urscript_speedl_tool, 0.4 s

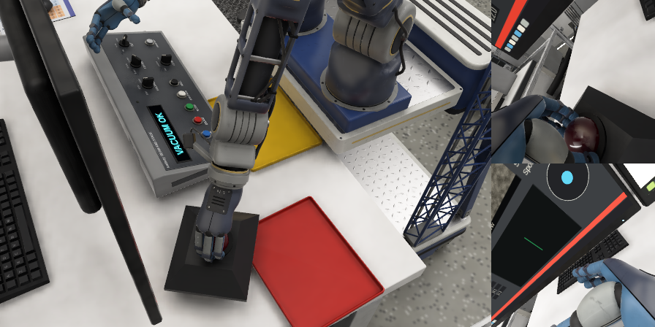R -262 601 811, 28 -5 -96, -91 31 -28, 81, tips 13 -10 103, 18 89 104, 3 90 105, -11 90 102. L -53 728 413, 0 100 0, 31 0 95, 46, tips 11 -12 104, 18 -70 105, 3 -70 105, -10 -64 102. Camera 1565, 0 79 62, 100 0 0

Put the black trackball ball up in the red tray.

speedl(in_tool([0.000, 0.000, 0.000, 0.00, 0.00, 0.00]), a=5) # right
rq_move(0) # right
set_thumb([0.000, 0.000, 0.000]) # right
set_index([0.000, 0.000, 0.000]) # right
set_middle([0.000, 0.000, 0.000]) # right
set_ring([0.000, 0.000, 0.000]) # right
speedl(in_tool([-0.161, 0.041, 0.001, 0.02, 0.00, -0.73]), a=5) # left
rq_move(157) # left
set_thumb([0.000, 0.000, 0.000]) # left
set_index([0.000, 0.000, 0.000]) # left
set_middle([0.000, 0.000, 0.000]) # left
set_ring([0.000, 0.000, 0.000]) # left
